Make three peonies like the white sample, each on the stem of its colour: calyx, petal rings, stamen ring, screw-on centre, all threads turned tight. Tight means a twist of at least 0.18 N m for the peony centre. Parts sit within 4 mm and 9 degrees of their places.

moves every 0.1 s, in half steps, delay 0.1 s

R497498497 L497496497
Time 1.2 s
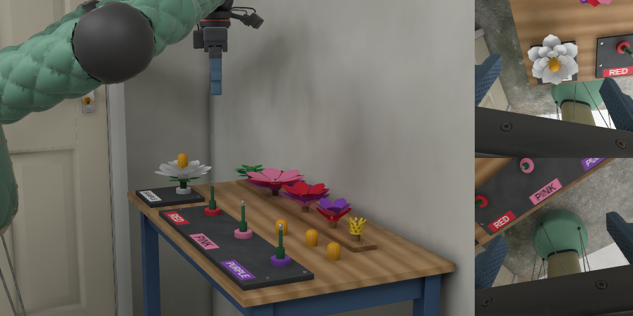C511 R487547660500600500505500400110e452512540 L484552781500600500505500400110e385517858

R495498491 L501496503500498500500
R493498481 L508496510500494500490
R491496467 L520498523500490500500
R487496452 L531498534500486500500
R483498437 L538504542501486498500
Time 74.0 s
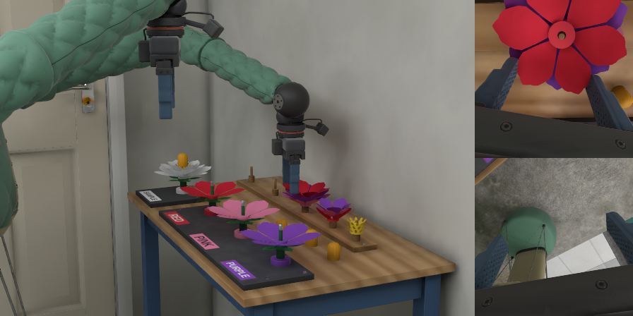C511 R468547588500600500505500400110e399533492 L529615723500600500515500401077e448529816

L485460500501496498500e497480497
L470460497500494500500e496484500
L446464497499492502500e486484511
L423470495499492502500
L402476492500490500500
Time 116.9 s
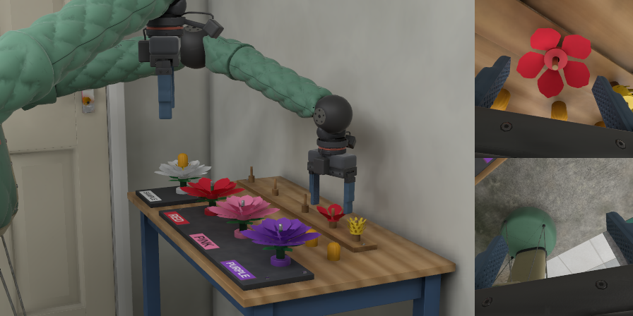C511 R468547588500600500505500400110e399533492 L551620691500600500565500424092e467532781

hold
hold
L497496501498500499478
L499498502
hold
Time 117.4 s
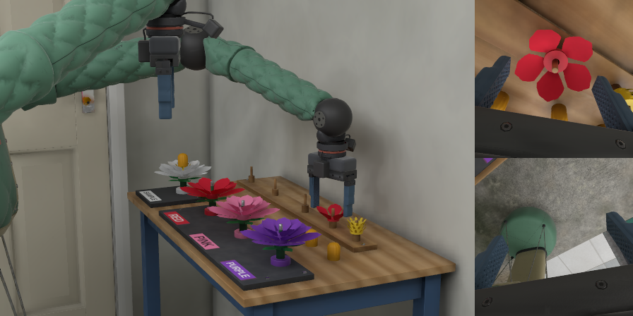C511 R468547588500600500505500400110e399533492 L551621691500600500565500424092e467532781

hold
hold
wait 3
L497490501
L497482501
L497474501e505496485
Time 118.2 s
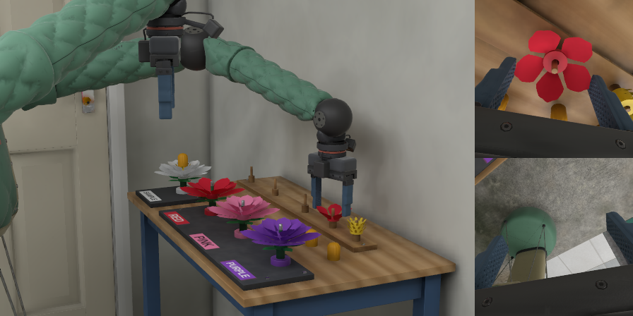C511 R468547588500600500505500400110e399533492 L551621691500600500565500424081e467532782

L497470503e505494485
L497468501e505494485
L497470503
L490466507
L480462511
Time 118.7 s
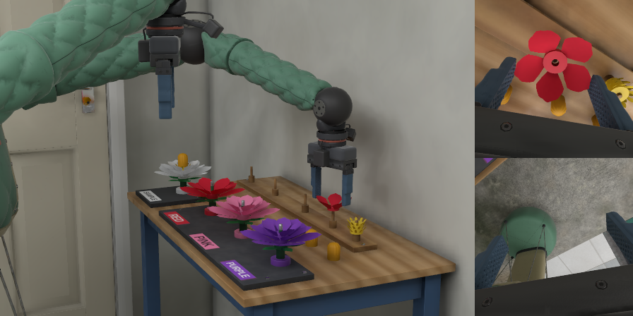C511 R468546588500600500505500400110e399533492 L551614691500600500565499424081e466528782

L459460518
L437464526e479478536
L417468537e469476552
L405474540e465482561
L399482544e462486564
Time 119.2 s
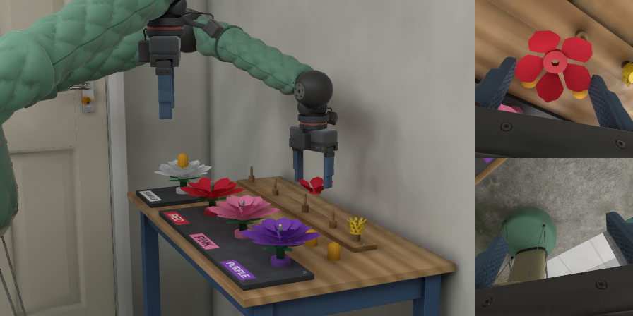C511 R468547588500600500505500400110e399533492 L536605697501600500566499424081e457520797

L396488545e459490565
L396490545e458494562
L393492546e456496561
L396494545e455496559
L396498545e454500558
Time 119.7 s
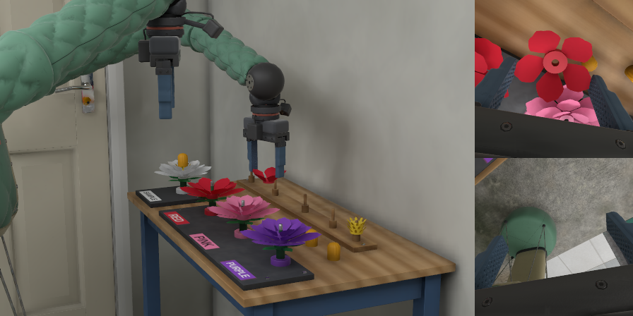C511 R468547588500600500505500400110e399533492 L511602708501600499565499424081e446516813

L399498544e453502555
L405500540e457508551
L421500534e463506542
L436502528e472508531
L454504518e482506520
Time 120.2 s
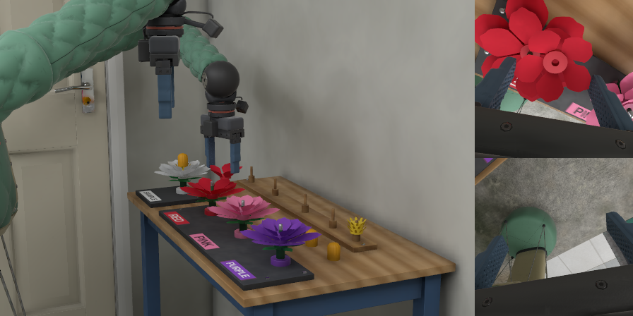C511 R468546588500600500505500400110e399533492 L486602718501600499565499424081e432515828

L470506513
L486502507500500500500
hold
hold
hold
